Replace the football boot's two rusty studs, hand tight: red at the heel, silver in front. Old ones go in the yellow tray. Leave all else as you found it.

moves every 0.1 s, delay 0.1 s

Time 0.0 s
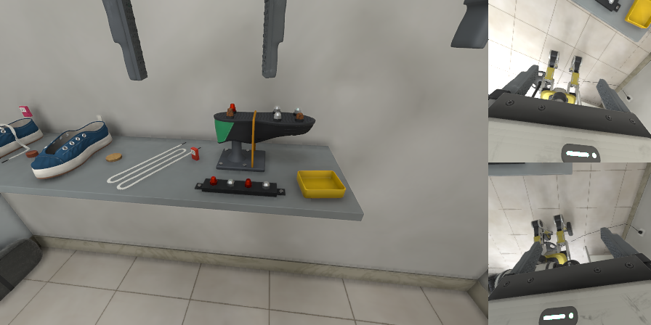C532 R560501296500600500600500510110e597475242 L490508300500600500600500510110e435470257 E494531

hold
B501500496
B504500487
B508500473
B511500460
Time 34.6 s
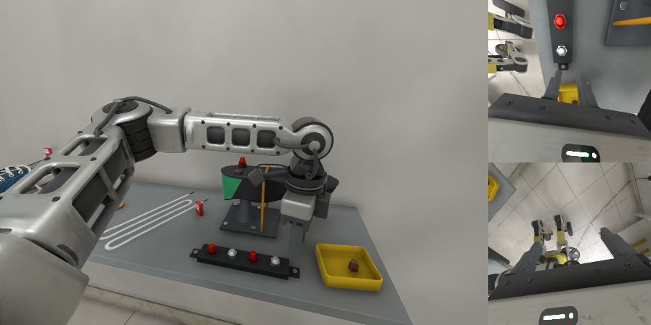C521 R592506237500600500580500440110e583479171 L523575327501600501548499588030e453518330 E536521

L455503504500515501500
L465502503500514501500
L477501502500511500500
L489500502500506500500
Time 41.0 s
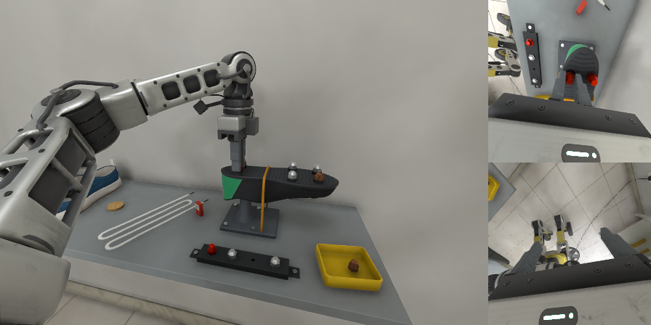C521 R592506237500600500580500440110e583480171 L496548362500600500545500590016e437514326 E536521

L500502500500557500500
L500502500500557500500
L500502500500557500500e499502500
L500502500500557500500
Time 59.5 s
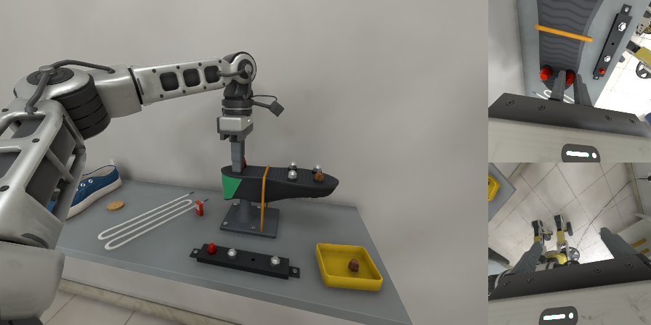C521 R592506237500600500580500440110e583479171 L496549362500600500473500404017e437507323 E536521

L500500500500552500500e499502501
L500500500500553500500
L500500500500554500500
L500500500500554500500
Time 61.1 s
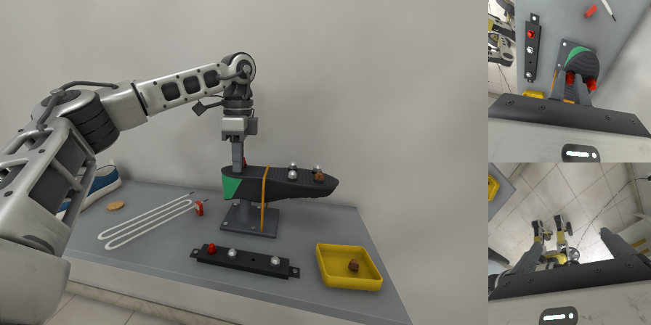C521 R592506237500600500580500440110e583479171 L496549362500600500526500597017e437515326 E536521

L500500499500555500500
L500500499500555500500
L500500499500554500500
L500500499500553500500
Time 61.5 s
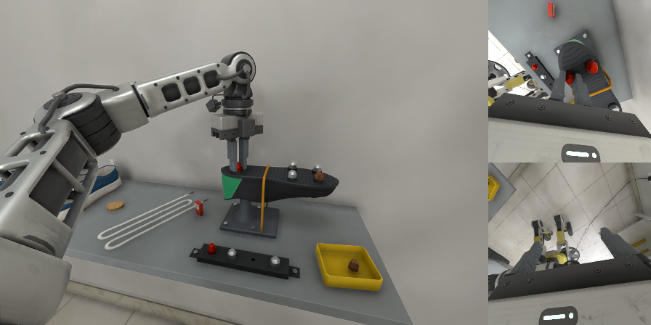C521 R592506237500600500580500440110e583479171 L496549362500600500588500547017e437515327 E536521

L500500499500549500500e499500500
L500500499500542500500
L500500499500535500500
L500500499500528500500
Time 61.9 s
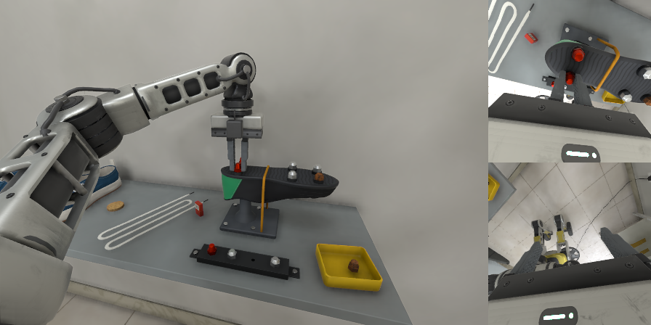C521 R592506237500600500580500440110e583479171 L496549362500600500598500478017e437517327 E536521

L500500499500521500500
L500500500500517500505
L500500500500510500500
hold
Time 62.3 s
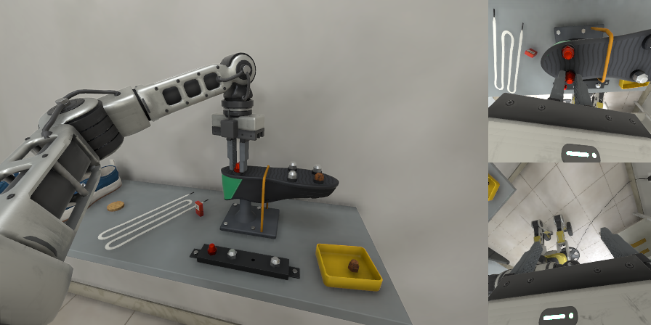C521 R592506237500600500580500440110e583480171 L496549362500600500586500448018e437517328 E536521

hold
hold
L500500500500502500500
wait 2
L500500500500502500510
L500500500500502500509
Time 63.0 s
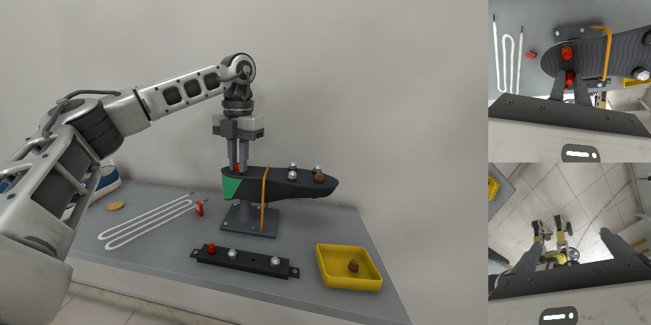C521 R592506237500600500580500440110e583480171 L496549362500600500584500446018e437517328 E536521

hold
hold
hold
hold
L500491500500499500500
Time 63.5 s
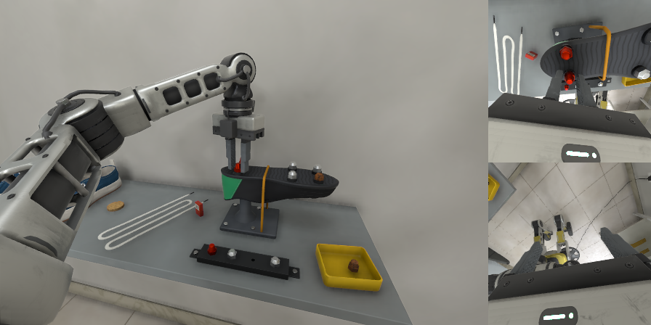C521 R592506237500600500580500440110e583480171 L496549362500600500584500445027e437517328 E536521

L502482499500497500503
L514477496500494500500e516484498
L528478493500492500500e525478496
L541487490500491500500e533481497
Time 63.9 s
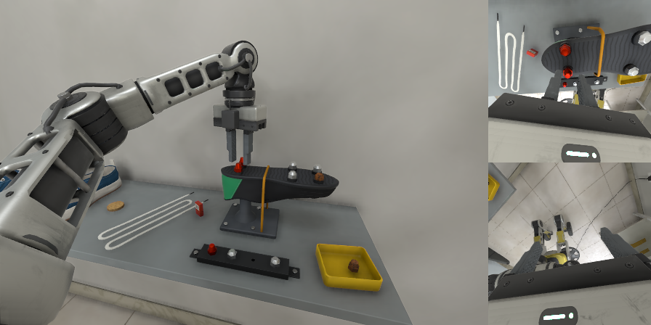C521 R592506237500600500580500440110e583480171 L499543362500600500586500449030e441514327 E536521

L549497488500490500500e539488499
L553503487500489500500
L553504487500489500500
L551503487501490500500
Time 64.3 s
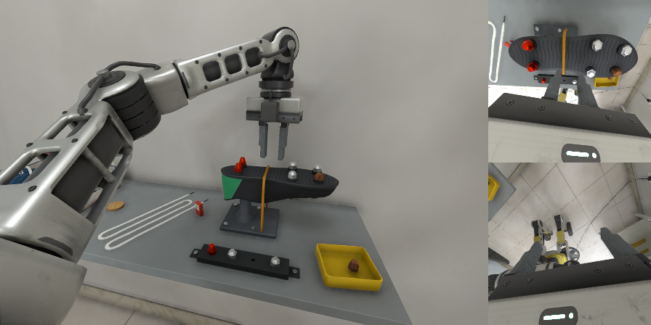C521 R592506237500600500580500440110e583479171 L518540357500600500593500462030e457508326 E536521

L547502488501490500500
L536501491500491499500
L524501494500493499500
L512500497500496499500
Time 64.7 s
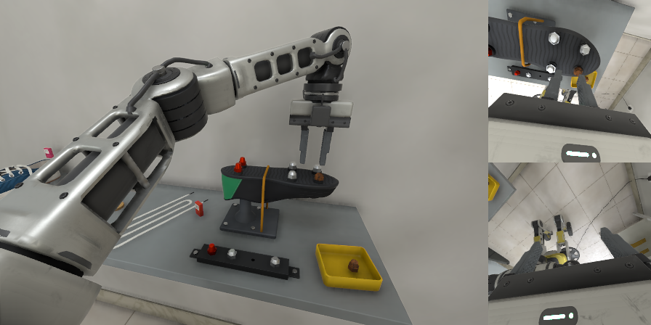C521 R592506237500600500580500440110e583480171 L538541352500600500597500477030e475507323 E536521

L504500499
hold
L500500500500500500500
L500500500
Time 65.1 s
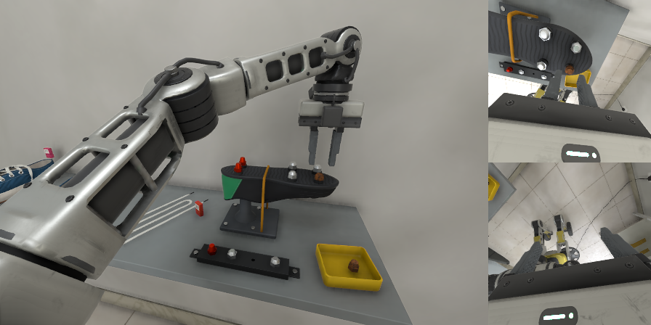C521 R592506237500600500580500440110e583479171 L541541351500600500598500480030e478507322 E536521

L500501500
L499507500
L500512500500501500500
L500515501500502500500
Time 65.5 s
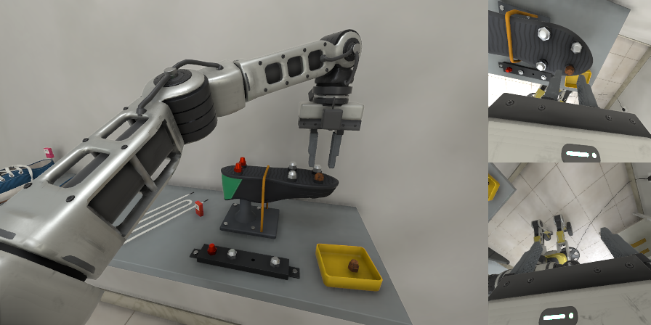C521 R592506237500600500580500440110e583480171 L541543351500600500598500480030e478508322 E536521

L500514500500502500500
L500511500500502500500
L500508500
L500505500
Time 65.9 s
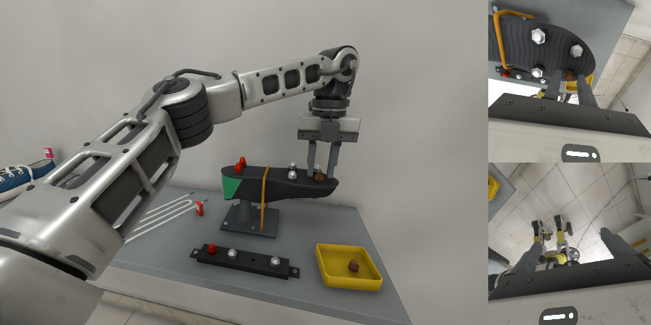C521 R592506237500600500580500440110e583480171 L541548351500600500597500477030e476510324 E536521

hold
hold
L500500500500500500470
hold
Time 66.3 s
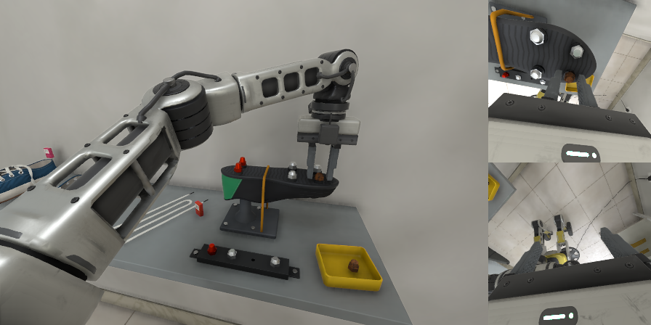C521 R592506237500600500580500440110e583480171 L541549351500600500597500477030e476511324 E536521

hold
hold
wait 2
L500500500500478500500
L500500500500455500500e499494497
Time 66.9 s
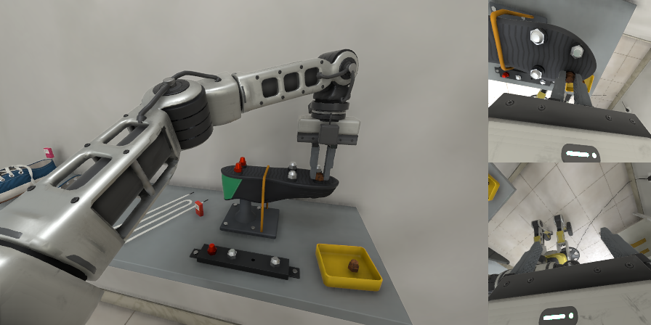C521 R592506237500600500580500440110e583480171 L541549351500600500598500481016e476511324 E536521

L500500500500446500500
L500500500500445500500
L500500500500444500500
L500500500500444500500
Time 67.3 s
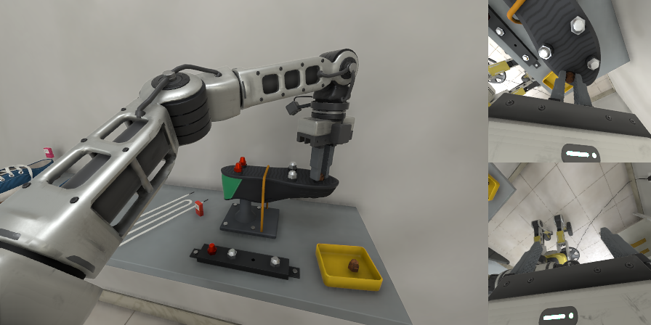C521 R592506237500600500580500440110e583480171 L541549351500600500582500557016e476509323 E536521

L500500500500444500500
L500500500500444500500e500492496
L500500500500444500500
L500500500500444500500
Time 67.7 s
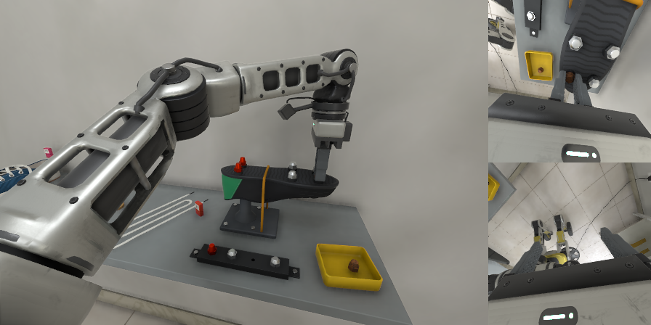C521 R592506237500600500580500440110e583480171 L541549351500600500513500599016e476507322 E536521

L500500500500444500500
L500500500500444500500
L500500500500444500500
L500500500500444500500
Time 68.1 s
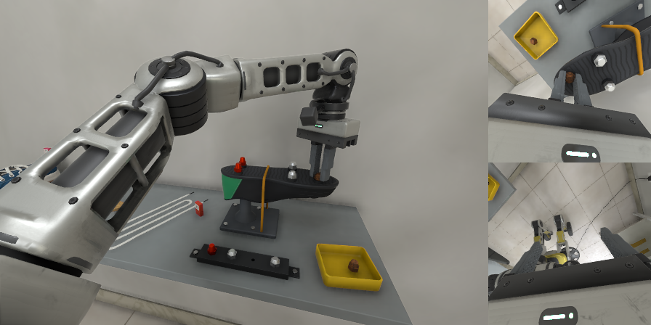C521 R592506237500600500580500440110e583480171 L541549351500600500435500576016e476504321 E536521

L500500500500444500500e502492494
L500500500500445500500
L500500500500445500500
L500500500500444500500
